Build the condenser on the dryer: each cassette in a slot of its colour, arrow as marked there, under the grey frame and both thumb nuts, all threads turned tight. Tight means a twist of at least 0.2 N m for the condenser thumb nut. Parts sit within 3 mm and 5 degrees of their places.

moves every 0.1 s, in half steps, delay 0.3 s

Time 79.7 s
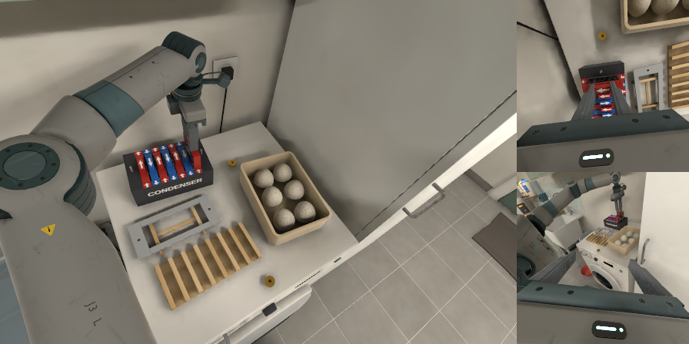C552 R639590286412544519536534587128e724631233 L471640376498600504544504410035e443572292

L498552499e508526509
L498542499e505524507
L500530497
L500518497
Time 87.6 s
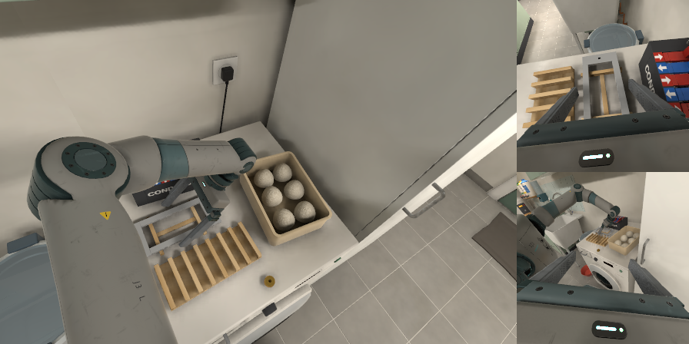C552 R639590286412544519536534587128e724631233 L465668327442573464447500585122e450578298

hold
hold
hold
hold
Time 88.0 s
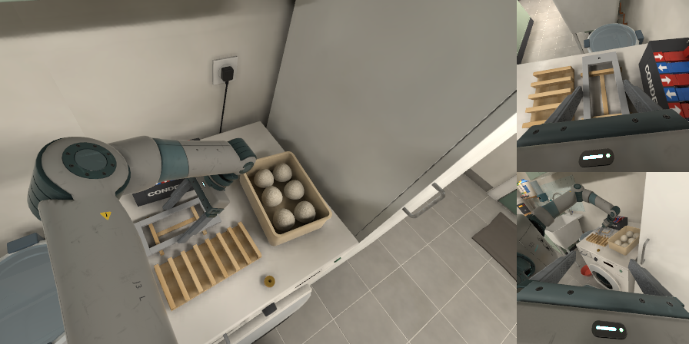C552 R639590286412544519536534587128e724631233 L465668327442573464447500585099e450578298

L498486496
L498470496
L498434499e498458490
L498400499e495440483
L497378500e495432481
L495376506e498434480
L487402536500502500500e512454494
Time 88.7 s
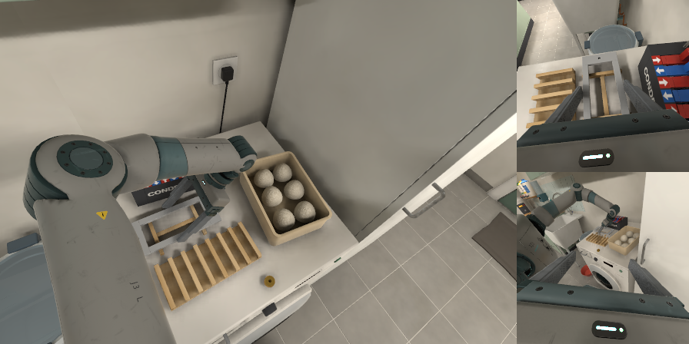C552 R639590287412544519536535587128e724631233 L464664327442573464448500585099e450576297

L479436568500504500500e528480513
L468468603499508502500e549504532
L460486625499510502500e563520543
L456496640502512501500e575530551
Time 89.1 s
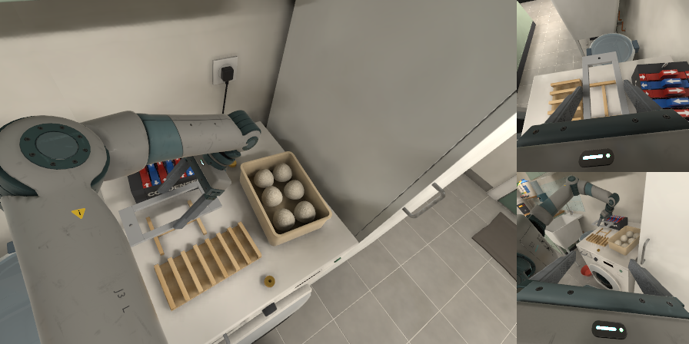C552 R639590286412544519536534587128e724631233 L464644330443574465448500585099e450565294

L455498641502512501500e585540554
L459500629503512503500e585548551
L464504610503510503500e586548547
L475510575
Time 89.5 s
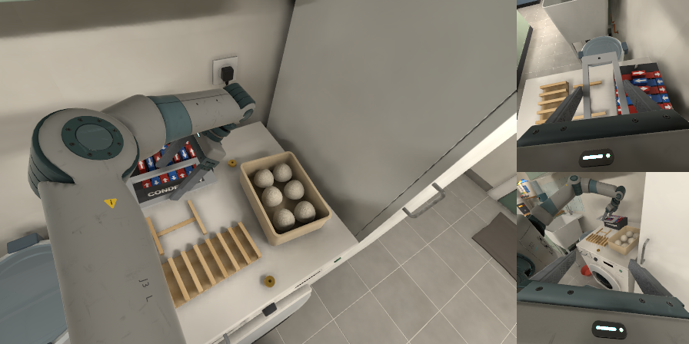C552 R639590287412544519536535587128e724631233 L459642347442574466451501587099e457567299

L483516543502506501500
L492514519
L495512506
hold
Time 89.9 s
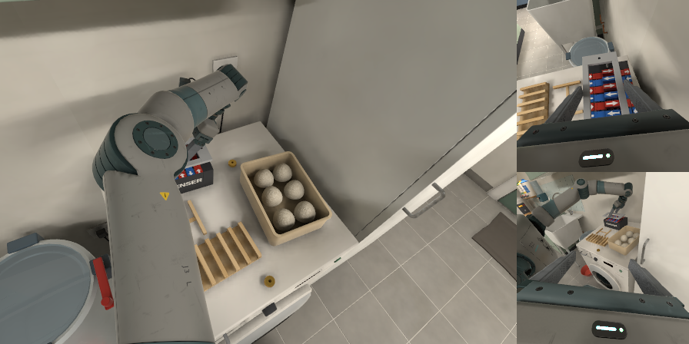C552 R639590287412544519536534587128e724631233 L453643365440574469455501589099e470573306

L498504499
hold
hold
hold
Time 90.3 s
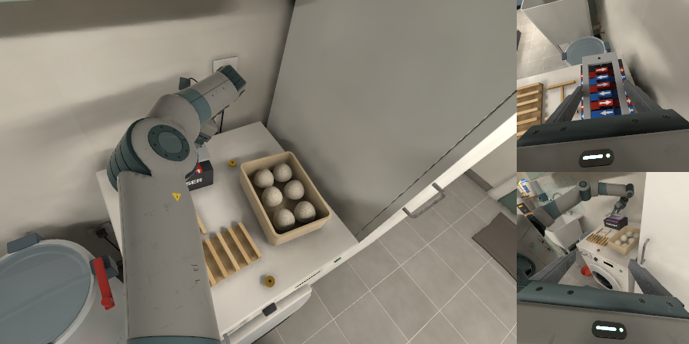C552 R639590286412544519536534587128e724631233 L452645368439573470456500590099e472576308

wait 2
L500500497
L498504499
L498508499
L497512497
L498512496
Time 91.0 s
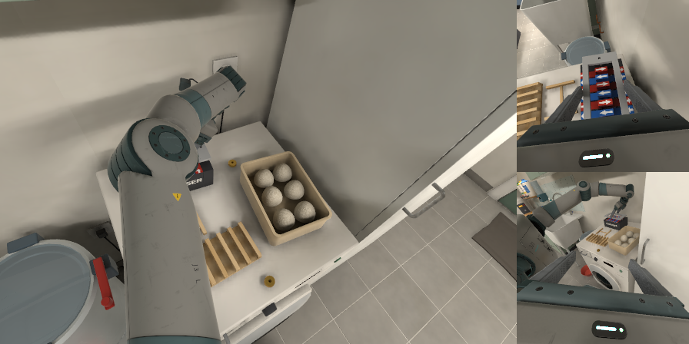C552 R639590286412544519536534587128e724631233 L453645368439573470456500590099e472576308

L498512496
L498510496
hold
hold
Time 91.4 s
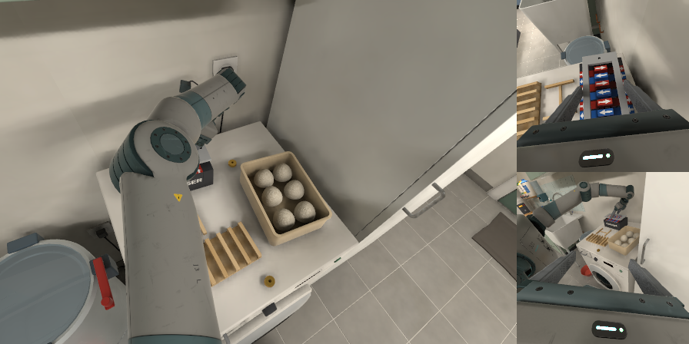C552 R639590287412544519536535587128e724631233 L453647368439573470456500590099e472577308

hold
hold
L500502497
L500506497
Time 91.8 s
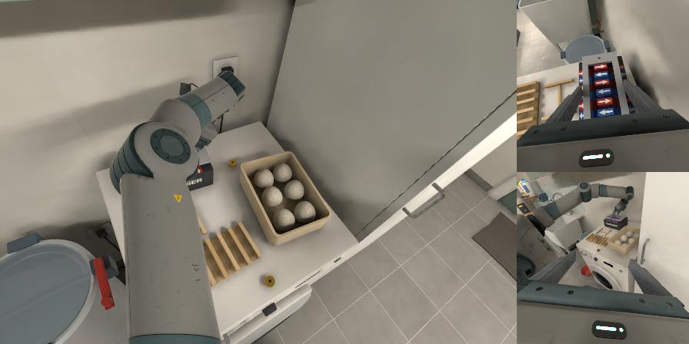C552 R639590286412544519536534587128e724631233 L452648368439573470456500590099e472578308

L498512499
L498516499
L498516499
L500512497
hold
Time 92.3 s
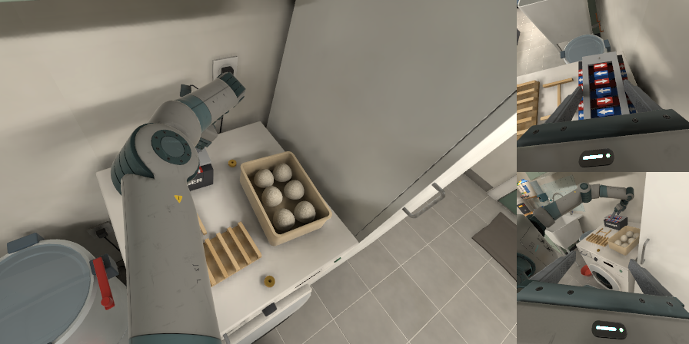C552 R639590286412544519536534587128e724631233 L453650368439573470456500590099e472579308

L498504496501500498517
hold
hold
L497500497
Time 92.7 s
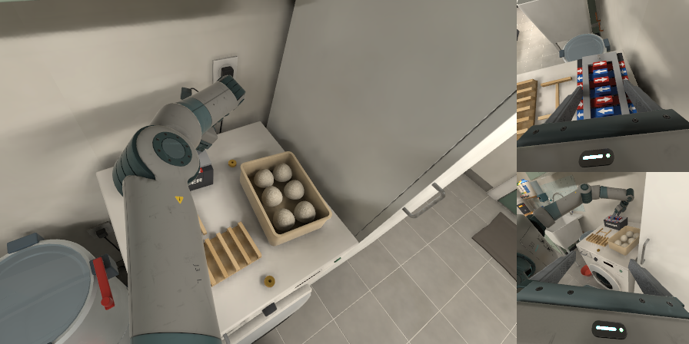C552 R639590286412544519536534587128e724631233 L453651368439573470456500590099e472580308

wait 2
L497478497
L500456497500498500460
L506438499503496497460
L517438501503492493460
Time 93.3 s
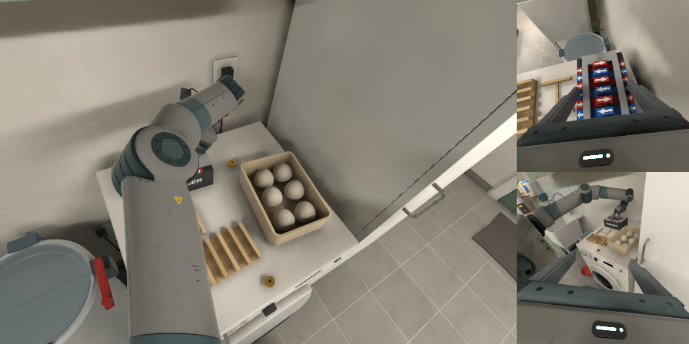C552 R639590286412544519536534587128e724631233 L453652368439574471456500590116e472580308

L535456508509484486464
L554478516512476479500
L569494520515470476500
L575502522517466473500e551514516
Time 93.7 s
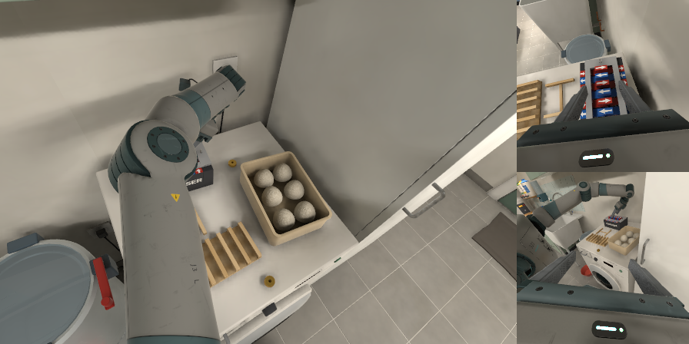C552 R639590286412544519536534587128e724631233 L454644369441575470455500589072e472576308

L576504523520466472500
L577504526523466472500
L579502526524466473500
L578502527525466476500
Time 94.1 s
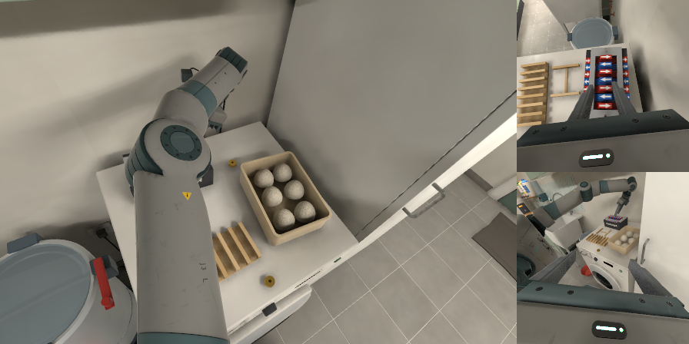C552 R639590287412544519536535587128e724631233 L463642372455583468442500582044e477577310

L577502529526464477500
L577502529528464479500
L576504531529464477500
L576510531530466478500e471492492
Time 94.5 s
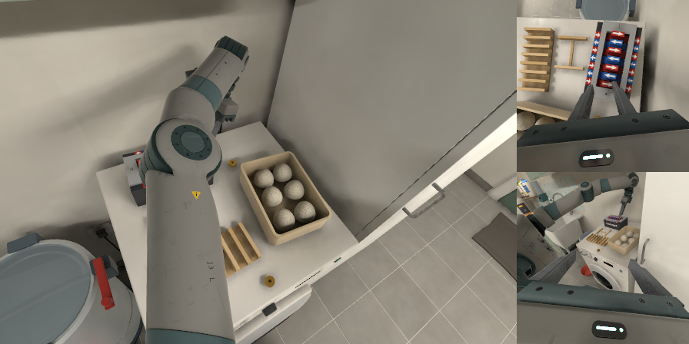C552 R639590286412544519536534587128e724631233 L476643376473592473428500569044e481577310

L576526531531466481500e469498490
L573546531529466483500
L564568526525472485500
L548582521520478488500
